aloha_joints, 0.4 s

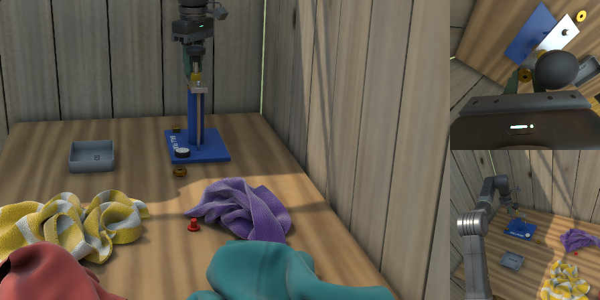R joints -24 56 36 0 88 67, 715 219 189, 0 0 -100, -68 -73 0, 27. Torso joints 411. Base. Camera 549 -1298 575, 15 92 -37, 99 -16 2
[-0.417, 0.973, 0.628, -0.002, 1.541, 1.170, 0.25, 0.411, 0.000, 0.000, 0.000]

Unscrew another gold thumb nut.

[-0.416, 0.975, 0.623, -0.001, 1.548, 1.846, 0.38, 0.411, 0.000, 0.000, 0.000]
